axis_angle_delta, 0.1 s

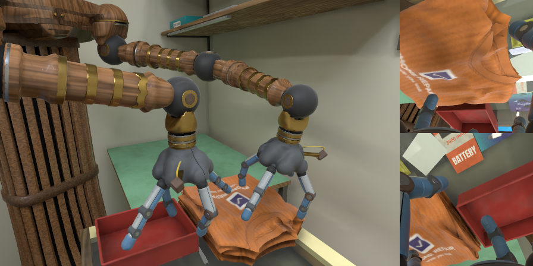R 685 -152 1026, 0 0 -100, -95 30 0, 80, tips 0 -50 179, 146 0 158, 0 50 179, -146 0 157. L 822 77 1000, -21 4 -98, 96 -17 -21, 160, tips 0 90 179, 146 0 157, 0 -90 179, -146 0 157. Base. Camera 969 -572 1377, -48 83 -28, 87 49 -3

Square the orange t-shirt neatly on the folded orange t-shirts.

right position: 0.0 0.0 0.0; rotation: -1.00 -0.05 0.06 0.1; thumb: 0.0 0.0 0.0; index: 0.0 0.0 0.0; middle: 0.0 0.0 0.0; ring: 0.0 0.0 0.0
left position: -0.3 0.1 -0.4; gripper: 16.0; thumb: 0.0 0.0 0.0; index: 0.0 0.0 0.0; middle: 0.0 0.0 0.0; ring: -0.1 0.0 -0.1
base: 0.0 0.0 0.0
